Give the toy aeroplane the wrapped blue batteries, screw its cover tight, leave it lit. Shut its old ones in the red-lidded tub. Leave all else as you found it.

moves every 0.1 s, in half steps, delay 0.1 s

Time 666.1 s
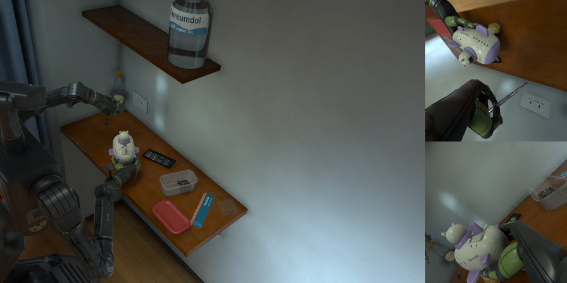C539 R447803572472513595596502528073t516503625i522592626m504590625r488585621l472604602e443822449 L427763619544522587442433546000t519460606i519444607m506455562r490456555l477458550e336771611

L463590550459498549500
L472588543443486537500t505475481
L479584534435478528500
L485578519432472520500
L491572505432470516500t504478485i508528473
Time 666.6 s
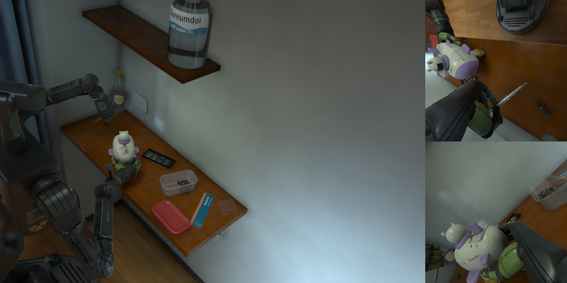C539 R446803572472513595596502528073t516503625i522592626m504590625r488585621l472604602e443822449 L418789631522571567462443573000t519460606i519444607m506455562r490456555l477458550e335771611

L495566493431468514500t503482489i507526477m500499498r500499498l500499499
L496562484431468514500t502486492i506523481
L497556478433470514500t501490496i505520485
Rt504554487i497463495m502480497 L498556472434470516500t501490496i504519486r500501500l501501500
L499556478451478511500m500501501r500500501l501501501
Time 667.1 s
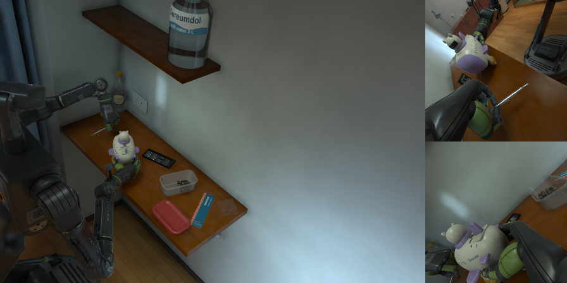C539 R446803572472513595596502528073t516503625i522592626m504590625r488585621l472604602e443822449 L416808626497599511444489582000t518463607i519446607m506454561r490456554l477457549e344776609

L500556488479490505500
L499546496t502487494m500501502r500500501
L500532498
L500516498
L500504498
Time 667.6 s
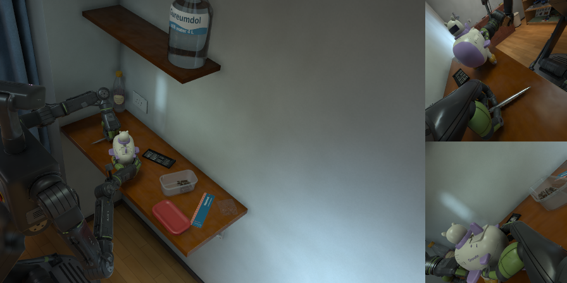C539 R446803572472513595596502528073t516503625i521592626m505590625r488585621l472604602e443822448 L416821624492600495438500579000t519463607i519446608m506455562r490457555l478458550e347782606

hold
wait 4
L501496496
hold
hold
Li504516487
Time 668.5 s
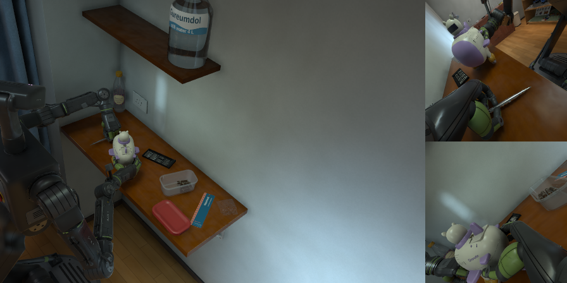C539 R446803572472513595596502528073t516503625i521592626m505590625r488585621l472604602e443822448 L416821624492600495438499579000t519463607i519446608m506455563r490457555l478458550e347782606

L500498498t500494497i501509494
Lt500501500i501500500
Lt500502500i500498500
Lt500504500i499495500
Lt500509499i499488499m500501503r500502502l500501501
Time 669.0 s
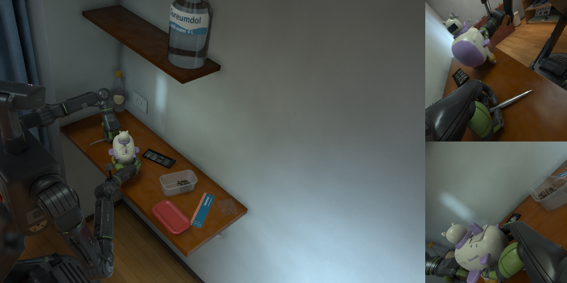C539 R446803572472513595596502528073t516503625i521592626m505590625r488585621l472604602e443822448 L416821624492600495438499579000t518465608i520445608m506455563r490457555l478458550e347782606

Lt499507501i498489500m500501506r500501504l501502505
Lt499504499i498493500m500500507r500502507l501503505
Lm500500506l501502506
Lm500500506r500500504l500500503
Lr500500502l500500503
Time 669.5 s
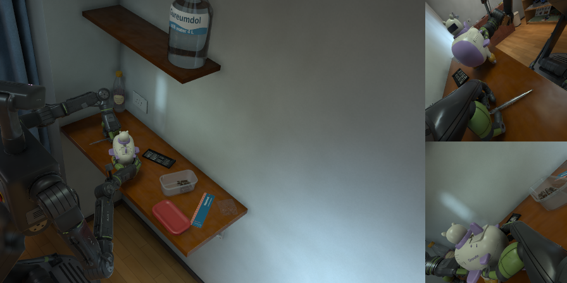C539 R446803572472513595596502528073t516503625i521592626m505590625r488585621l472604602e443822448 L416821624492600495438499579012t517472607i517434608m506456570r490459562l478461555e347782606

L500488498r500500502
L500476498
L500448498r500500502l501500501
L500416498r500501501l501500501
L500422498r500501501
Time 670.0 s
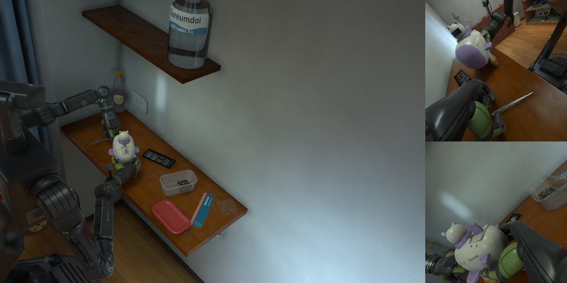C539 R446803572472513595596502528073t516503625i521592626m505590625r488585621l472604602e443822448 L416816624492600495438499579012t517472606i517434608m506456574r490459565l478461559e347780607

L500462498r500501501
L500492498498500500500
hold
Rt503554487i499463496m501480497
L499498496
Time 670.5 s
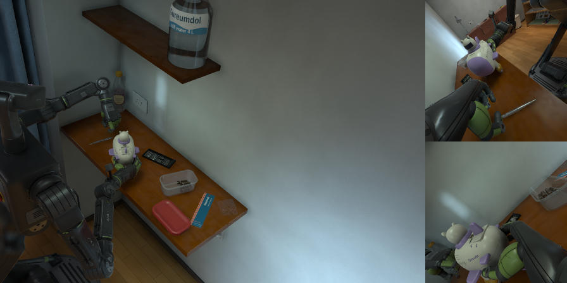C539 R446803572472513595596502528073t516503625i521592626m505590625r488585621l472604602e443822448 L416806624493600494438500579012t517472606i517434608m506456574r490460566l479461559e348777608

Lt500499500i500501500
L502494488502486514500t500498499i500502499r500500499
L506488475503466536500t500495498i501505498m500500498r500500498l500500498
L511484464505452550500t500500501i500501500m500500501r500499500l500500501e515472508
L512484462508444551500t500501501i500499501r500500501l500500501e513468508
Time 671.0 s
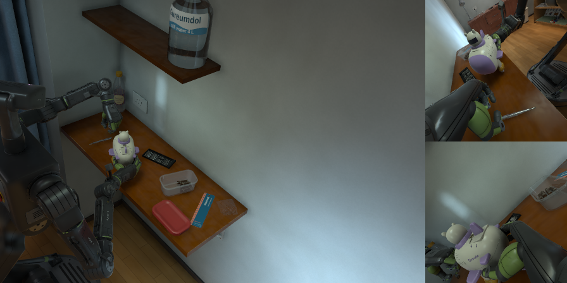C539 R446803572472513595596502528073t516503625i521592626m505590625r488585621l472604602e443822449 L416805620477597493427487567008t517469605i518437607m506456573r490460565l479461558e349776608

L511486464511442547500e511466508
L511488466514440542500e515472506
L509492468516438540500e514480502
L509496468518436538500e515472504
L510500472521436533500e512476502
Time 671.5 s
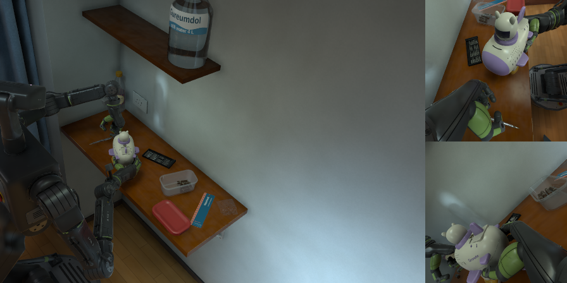C539 R446803572472513595596502528073t516503625i521592626m505590625r488585621l472604602e443822449 L418802611446582481416449518011t517471606i518435608m506456574r490460566l479461560e353768610

L509500476525434529500e510474502
L507504481526434524500e509474503
L504508485528434522500e509472503
L502512490529432518500e504478501
L501512494532432513500e507472503
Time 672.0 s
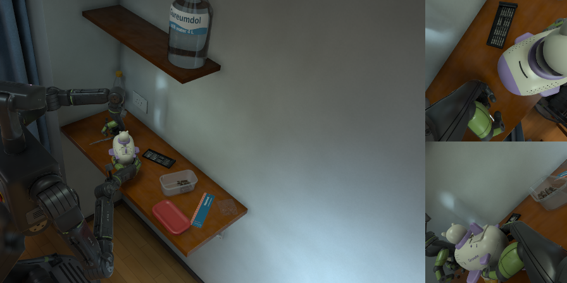C539 R447803572472513595596502528073t516503625i521592626m505590625r488585621l472604602e443822449 L420804605444575465439434456011t517471606i518435608m506456574r490460566l479461560e355761611

L498512500534434511500e502476502
L497512507535434507500e506474501
L496512511537434503500e504472501
L490514514536434501500e502470502
L485510520538434496500e498474502
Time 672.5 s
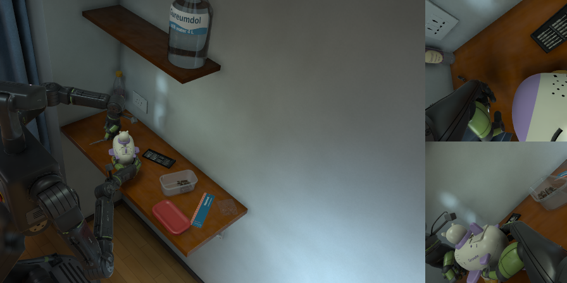C539 R447803572472513595596503528073t516503625i521592626m505590625r488585621l472604602e443822449 L420808607464585461484453413011t517471606i518435608m506456574r490460566l479461560e356754611

L484510525542436494500e498474502
L480508529541438492500e496476501
L476504532543440488500e498472500
L471502535544440485500e494474501
L467498537544442483500e492480501
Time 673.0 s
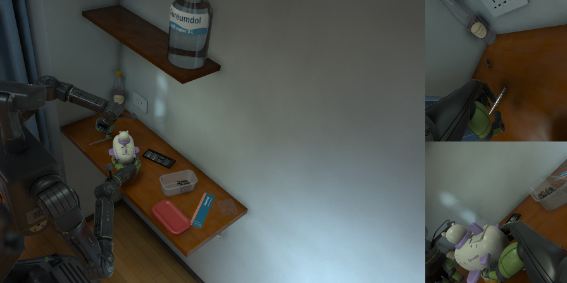C539 R447803572471513595596502528073t516503625i521592626m505590625r488585621l472604602e443822449 L415812616490598483537488408011t517471606i518435608m506456575r490460566l479461560e355747612

L474496528532456487500e492488501
L488496512515480494500e498498500
hold
hold
L500502498500500500500
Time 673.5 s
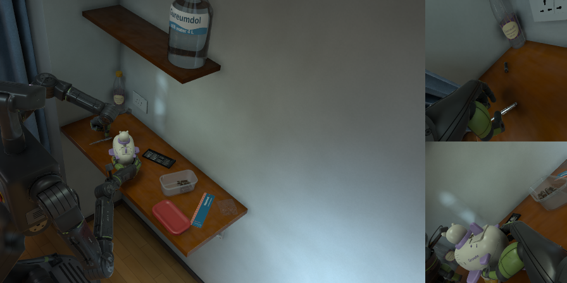C539 R447803572471513595596503528073t516503625i521592626m505590625r488585621l472604602e443822449 L412811622500600500558500419011t517471606i518435608m506456575r490460566l479461560e353744612

L499520494500496500500
L499538490500492500500
L499538490500492500500
L499530494
L500524498
